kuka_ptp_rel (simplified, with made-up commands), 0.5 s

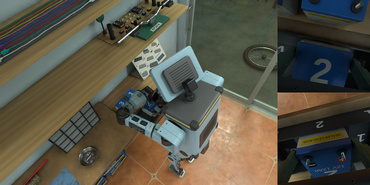R joints 98 6 -104 127 64 -90 123, 280 11 99, 37 0 -93, 0 100 0, 104. L joints 99 15 -102 107 76 -79 -86, 399 12 98, 21 0 -98, 0 -100 0, 104. Torso joints 519. Base. Camera -289 634 1474, 47 -39 -79, -76 -64 -14

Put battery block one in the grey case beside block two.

R: PTP_REL {A1 5.78, A2 4.05, A3 6.30, A4 -5.88, A5 7.75, A6 1.18, A7 -11.65}
R: GRIP(109.9)
L: PTP_REL {A1 4.76, A2 -0.51, A3 3.55, A4 -9.87, A5 7.33, A6 -1.89, A7 -10.83}
L: GRIP(110.0)
SET_torso({t1 -0.9})
